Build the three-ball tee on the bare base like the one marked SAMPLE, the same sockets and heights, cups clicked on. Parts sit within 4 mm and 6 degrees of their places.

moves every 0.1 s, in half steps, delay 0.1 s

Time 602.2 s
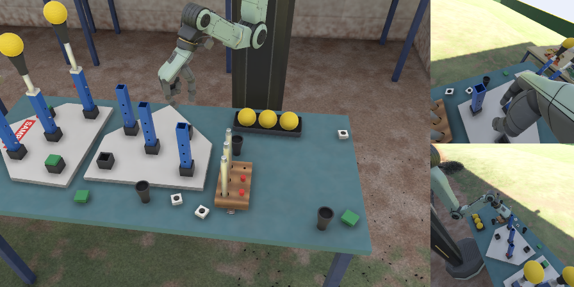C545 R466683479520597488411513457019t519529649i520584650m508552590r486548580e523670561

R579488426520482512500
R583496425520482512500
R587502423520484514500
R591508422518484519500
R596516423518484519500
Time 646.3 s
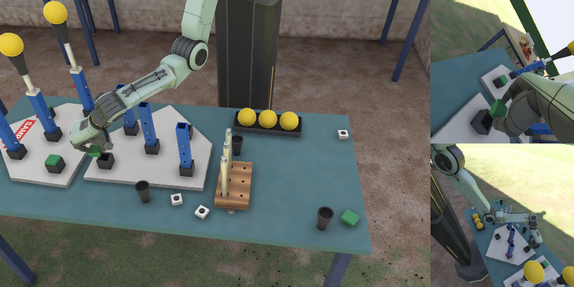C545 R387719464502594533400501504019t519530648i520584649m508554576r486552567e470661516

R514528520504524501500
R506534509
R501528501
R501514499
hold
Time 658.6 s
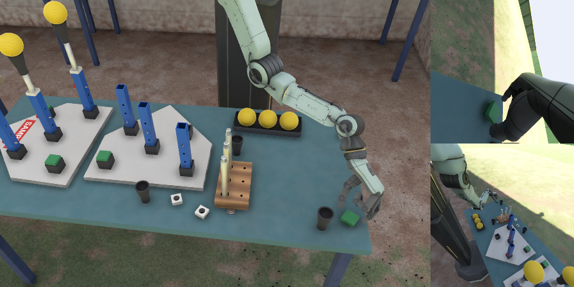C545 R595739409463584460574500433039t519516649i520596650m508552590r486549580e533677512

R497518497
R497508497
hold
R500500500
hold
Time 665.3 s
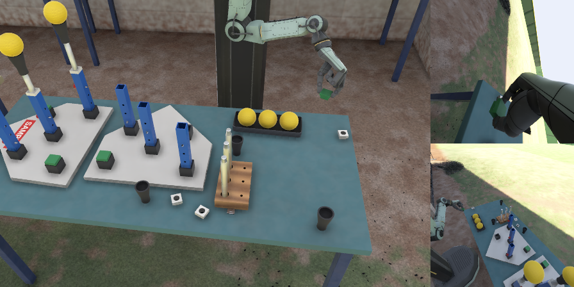C545 R600723543469583453586503448019t520531648i520585650m508554576r486551567e515691618

B494499508
hold
hold
R476496478500508500500 B500500500
R450492457500516500500
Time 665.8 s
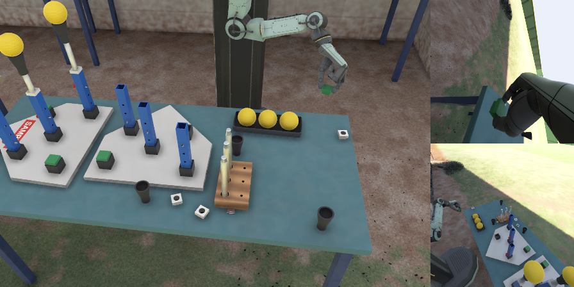C545 R603723548470583453587503451019t519531648i520585650m508554576r486551567e515691622

R427488440500524500500
R413486428499528501500
R406484424499530501500
R402482425499532501500
R398482429499532501500
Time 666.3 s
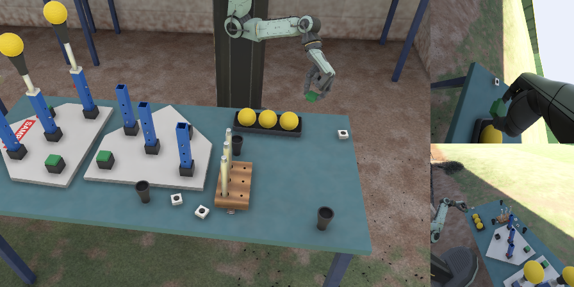C545 R582720532461583461574503433019t519531648i520585650m508554576r486551567e515691625

R395486432499532501500
R390494436499532501500
R388500442499534501500
R386506446499532501500
R385512451499530501500
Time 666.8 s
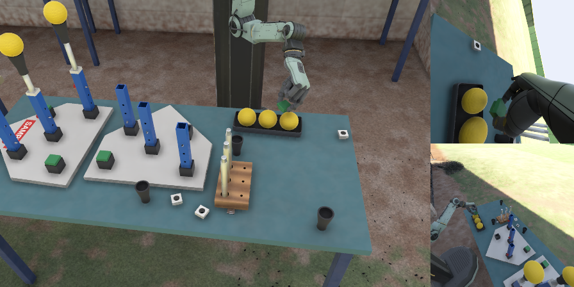C545 R552718515451584475550503414019t519531648i520585650m508554576r486551567e520692625

R383514455499530501500
R382514459499530501500
R380512463499530501500
R379510467497528500500
R377504474497528500500
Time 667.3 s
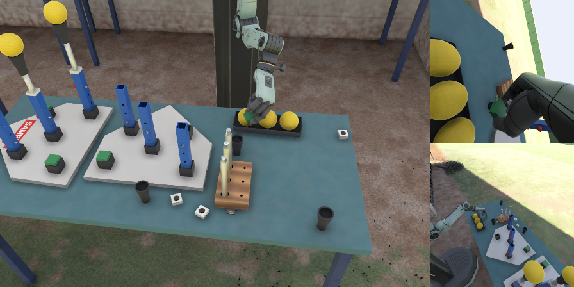C545 R519721504447584490524503403019t519531648i520585650m508554576r486551567e523692620

R376498484497528503500
R376492496497526503500
R376486501497524503500
R375486507499524501500
R381490510497524500500
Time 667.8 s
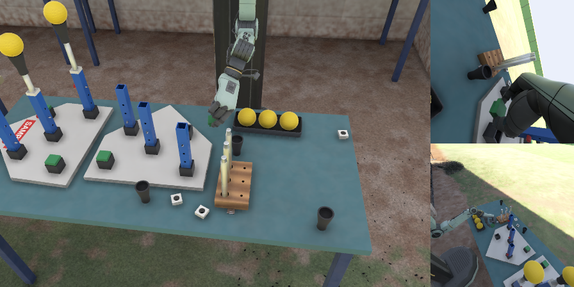C545 R485721501446584501499501400019t519531648i520585650m508554576r486551567e523692613

R399502509499520501500
R424514508497516503500
R459526504
R489534503
R501524501
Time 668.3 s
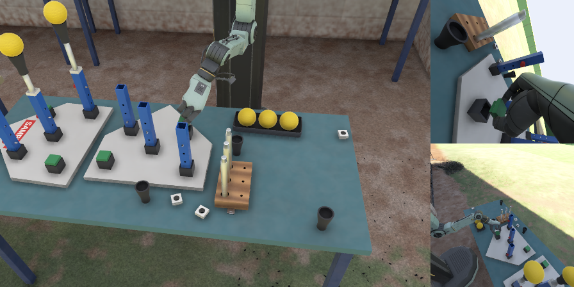C545 R461723504447585508483499401019t519531648i520585650m508554576r486551567e521691609

R501508499501500501500
hold
hold
hold
R500504500500498500500
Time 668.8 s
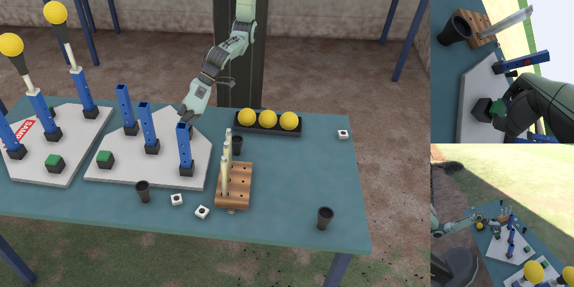C545 R461726504447584509483500401019t519531648i520585650m508554576r486551567e521691609

R500510500500494500500
R500512500500494500500
R497510500499496499500
R500508500
R500510500500500500500
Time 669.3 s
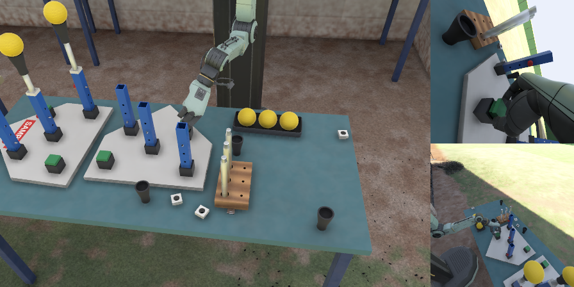C545 R461728504447584507487499401019t519531648i520585650m508554576r486551567e521692610

R500510500
R500510500
R499514499
R499518499
R499522499
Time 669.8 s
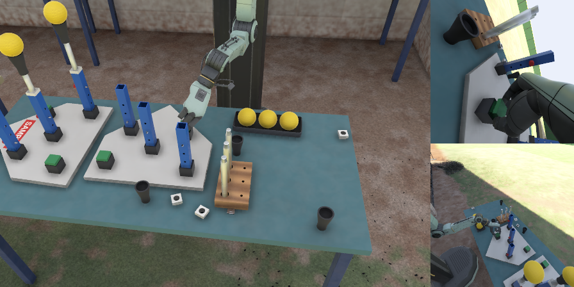C545 R461729504446584506486499401019t518531648i520584649m508554576r486551567e521692610

R499526499
R497524500t509545481
R497526500t507546480i508455481
R497528500
R497530500
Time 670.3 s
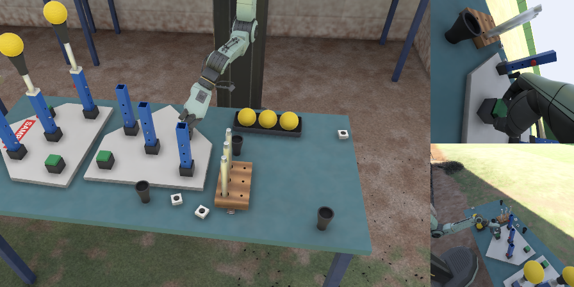C545 R462731504446584506486498401019t517531648i520584649m508554576r486551567e521692611

R497534500
R497502497501500499500
R496500499
R497504497501498499500
hold
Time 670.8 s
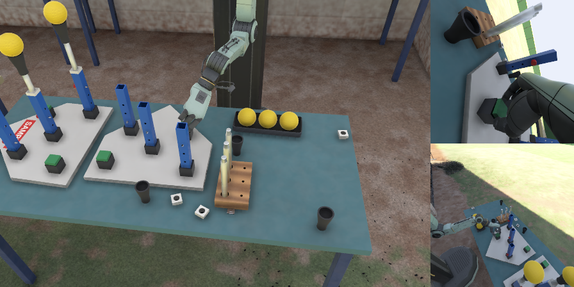C545 R461731504446584507485499401019t517531648i521584650m508554576r486551567e521692611

R499504499
hold
R497504500
R497504500501498499500
R497506500
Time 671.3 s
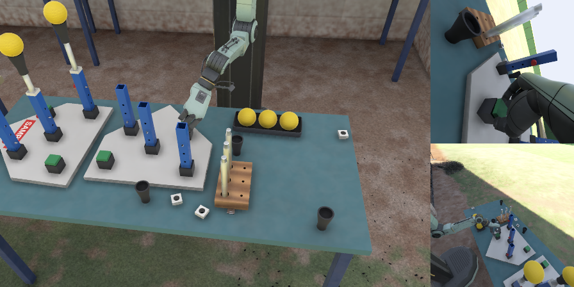C545 R461731504446584507486499401019t518531648i521584650m508554576r486551567e521692611

R497510500
R497516500
R497520500
R497524500
R497526500
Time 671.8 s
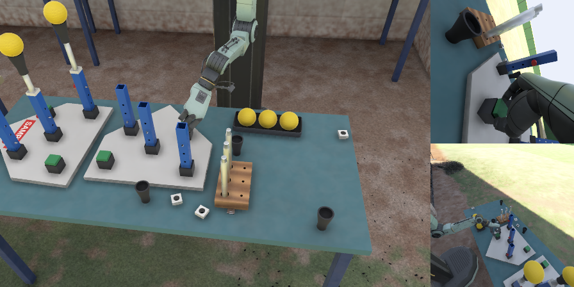C545 R461731504446584506486499401019t517531648i521584650m508554576r486551567e521692610

R496530501
R496534501
R496538501
R496540501
R496542501
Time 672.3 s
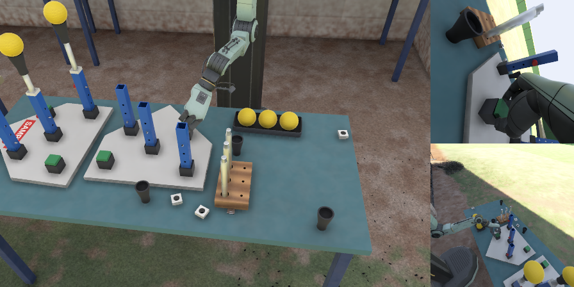C545 R462732504446584506486498401019t515530648i520584649m508554576r486551567e521692611

R496546501
R497504494500500500500
hold
hold
R499508499501498499500
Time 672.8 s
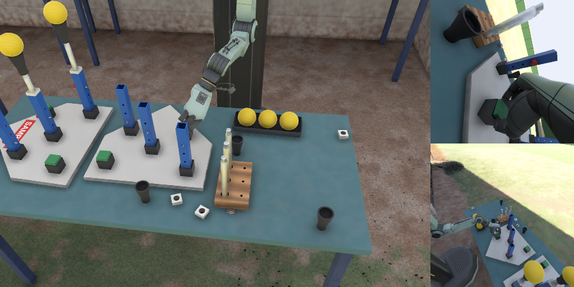C545 R461732503445583506485497401020t516529648i521582649m508554576r486551567e522692611

hold
hold
R499502499500500500500
hold
hold
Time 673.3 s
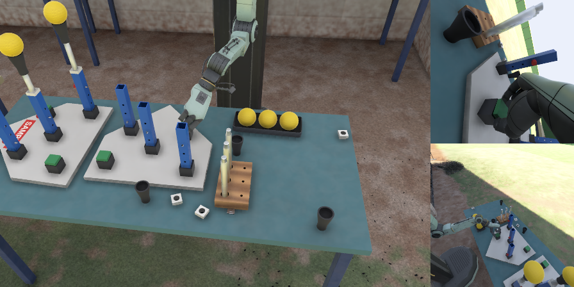C545 R461732503445583506485497401020t517529648i522582649m508554576r486551567e522692611

hold
hold
R500500500500500500500
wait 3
Rt505532490i503470490
Rt501508499i500493499
Rt500499500i501500500
Ri501501500
hold
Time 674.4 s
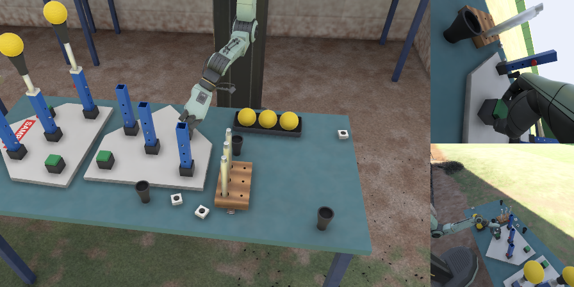C545 R461732503445583506485497401022t516527648i521584650m508554576r486551567e522692611

Rt500500499i500501500
Rt500497500i500503500
Rt501492500i499508500m500499505r500498505
Rt503492500i499509500m500498509r500498506
Rt502495500i498506500m500498509r500499506
Rt502500500i499501500m500500507r500499507
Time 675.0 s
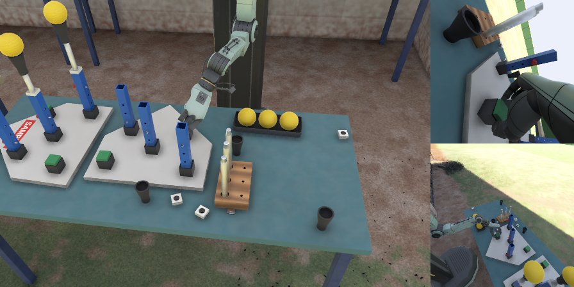C545 R461732503445583506485497401033t517520648i521592650m508553580r486549571e522692611

Rt501501501i499498500m500500505r500499506
Rm500500504r500499505
hold
hold
R500492497501498499500
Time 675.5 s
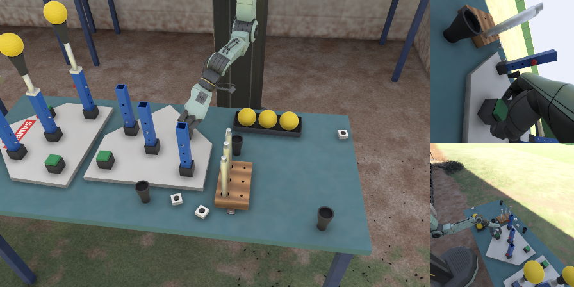C545 R461732503445583506485497401033t519519649i520592650m508552589r487548579e522692611

R500482497
R499476499
R499474501
R491478503
R486486505499502501500
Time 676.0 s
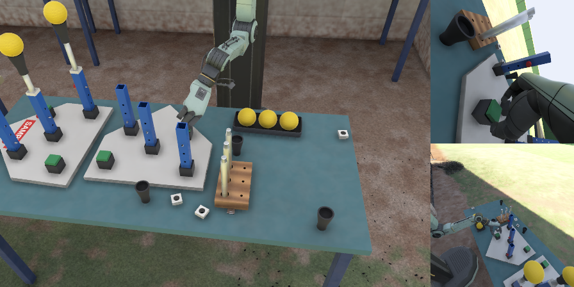C545 R461727503446584506486498401033t519520649i520592650m508552589r487548579e521692610

R489494506
hold
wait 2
Rt500503500i500497500
Rt500507500i500493500
Rt500510500i500490500
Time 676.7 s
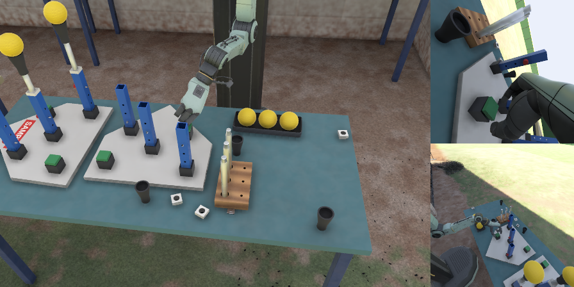C545 R459725504445583506485497401032t519520649i520592650m508552589r487548579e521692610

Rt500511500i501489500
Rt500511500i501489500
Rt500501500i500499500
Rt501512497i502488497m500500499r500500499
Rt500501500i500499500m500501500r500500501
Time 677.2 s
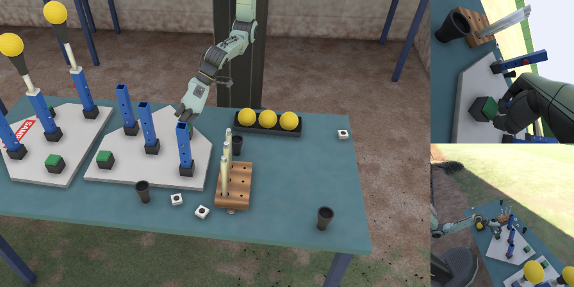C545 R459725504445583506485497401012t520534649i521578650m508552589r487548579e521692610

Rt500503500i500498501
Rt500501500i499500500m500500501r500500501
Rt502521493i503479493m500500498r500501497
Rt499500500i500499500m500500501r500500499
Rt500503500i500498500m500500499
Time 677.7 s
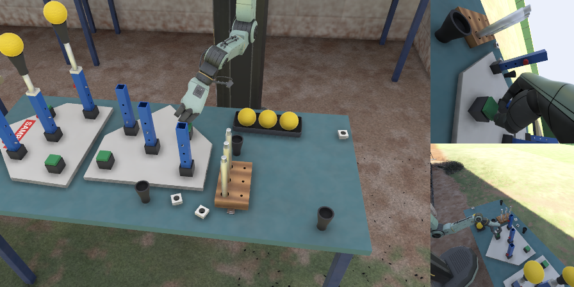C545 R459725504445583506485497401000t520543647i522569648m508553589r487548579e521692610

Rt500504499i500497499m500500496r500500496
Rt500495502i499505502m500500501r500500501
Rm500500502
hold
hold
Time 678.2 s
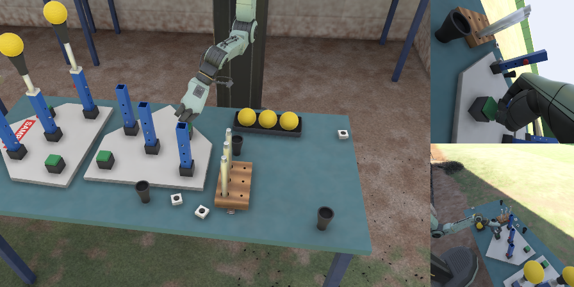C545 R459725504445583506485497401001t520541648i521571650m508553589r487548579e521692610

Ri500501500
R500502500
R500504500
R500506500
R500508500
R500510500
